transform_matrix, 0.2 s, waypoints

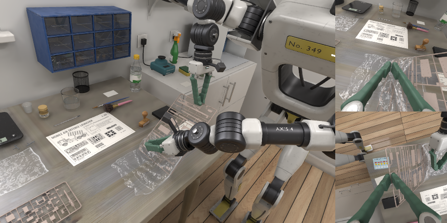R 407 -258 213, 2 17 -98, 100 -9 0, 0. L 622 -292 85, 7 -78 -63, -100 -9 0, 1. Camera 1053 112 630, -65 -52 -55, -68 72 12
right matrix: 0.093 0.995 0.020 0.407 0.980 -0.095 0.173 -0.258 0.174 0.003 -0.985 0.213; gripper: 0.000
left matrix: 0.060 -0.996 0.067 0.622 -0.625 -0.090 -0.775 -0.292 0.778 0.004 -0.628 0.085; gripper: 0.001

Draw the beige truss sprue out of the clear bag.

right matrix: 0.101 0.995 0.021 0.407 0.980 -0.103 0.173 -0.261 0.174 0.003 -0.985 0.232
left matrix: 0.064 -0.995 0.071 0.627 -0.624 -0.096 -0.775 -0.294 0.779 0.005 -0.627 0.080; gripper: 0.000
